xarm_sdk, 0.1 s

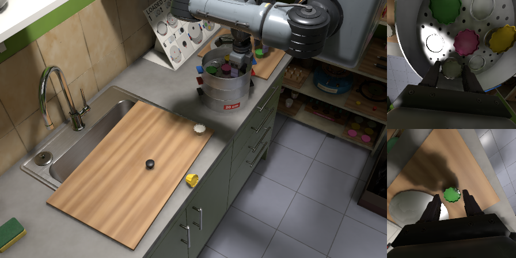R 369 -346 66, 0 0 -100, -88 47 0, 53. L 317 -10 160, 0 0 -100, 1 -100 0, 53. Base. Camera -164 1062 1138, 36 -56 -74, -85 -53 -1
right.set_servo_cartesian([368.6, -346.2, 66.0, 179.8, -0.1, -118.3])
right.set_gripper_position(479)
left.set_servo_cartesian([317.2, -10.1, 159.9, 180.0, 0.1, 0.5])
left.set_gripper_position(481)
base.move(0.0, 0.0, 0.0)

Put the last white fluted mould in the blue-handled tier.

right.set_servo_cartesian([368.7, -346.3, 66.1, 179.8, -0.1, -118.3])
left.set_servo_cartesian([317.9, -9.2, 179.6, 180.0, 0.0, 0.5])
base.move(-0.1, 0.1, 0.0)
